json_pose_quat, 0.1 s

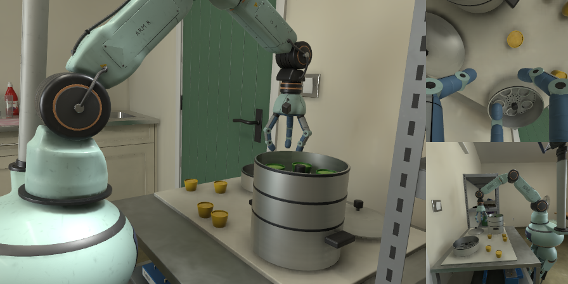R 554 2 206, -1 -1 -100, -17 99 0, 66, tips 0 -41 146, 36 21 147, -36 21 147. Base. Camera -121 -662 394, 53 83 -19, 85 -53 3
{"arm": {"position": [0.554, 0.002, 0.206], "rotation": [0.004, 0.084, -0.996, 0.003], "gripper": 0.066, "thumb": [0.000, -0.041, 0.146], "index": [0.036, 0.021, 0.147], "middle": [-0.036, 0.021, 0.147]}, "base": [0.000, 0.000, 0.000]}

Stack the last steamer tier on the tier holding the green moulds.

{"arm": {"position": [0.579, 0.043, 0.180], "rotation": [0.001, 0.084, -0.996, 0.001], "middle": [-0.035, 0.020, 0.147]}}
